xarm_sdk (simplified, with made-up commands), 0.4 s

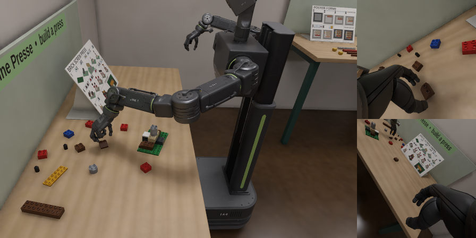R 200 -480 202, 0 0 -100, 95 32 0, 34, tips 13 16 105, 20 62 105, 6 63 105, -8 34 55, -18 32 50. L 637 258 53, -13 -6 -99, -89 -44 14, 44, tips 12 -11 104, 20 -68 106, 5 -68 105, -8 -34 55, -18 -33 50. Base. Camera 427 1118 737, -10 -82 -56, -100 6 8
right.set_servo_cartesian([200.1, -480.4, 201.7, -179.9, 0.0, 108.7])
right.set_gripper_position(363)
right.move_thumb(12.6, 15.8, 104.6)
right.move_index(20.0, 62.4, 105.3)
right.move_middle(5.5, 63.1, 105.1)
right.move_ring(-8.0, 33.7, 55.4)
right.move_little(-17.6, 32.5, 49.7)
left.set_servo_cartesian([636.5, 258.1, 53.4, 171.9, 0.0, -63.4])
left.set_gripper_position(461)
left.move_thumb(12.3, -11.4, 104.2)
left.move_index(20.1, -67.8, 105.6)
left.move_middle(5.2, -67.6, 105.1)
left.move_ring(-8.2, -33.9, 55.1)
left.move_little(-17.9, -32.9, 49.9)
base.move(0.0, 0.0, 0.0)

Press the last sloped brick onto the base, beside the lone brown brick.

right.set_servo_cartesian([200.5, -480.7, 201.5, -180.0, 0.0, 108.7])
right.set_gripper_position(368)
right.move_thumb(12.5, 15.8, 104.6)
right.move_index(20.0, 62.6, 105.3)
right.move_ring(-8.1, 33.8, 55.4)
right.move_little(-17.9, 32.9, 49.4)
left.set_servo_cartesian([643.1, 255.9, 19.9, 172.0, 0.0, -64.3])
left.set_gripper_position(462)
left.move_thumb(12.4, -11.5, 104.2)
left.move_index(20.1, -67.9, 105.6)
left.move_ring(-8.3, -33.2, 54.5)
left.move_little(-17.7, -32.8, 49.9)
base.move(-0.1, -0.2, 0.0)
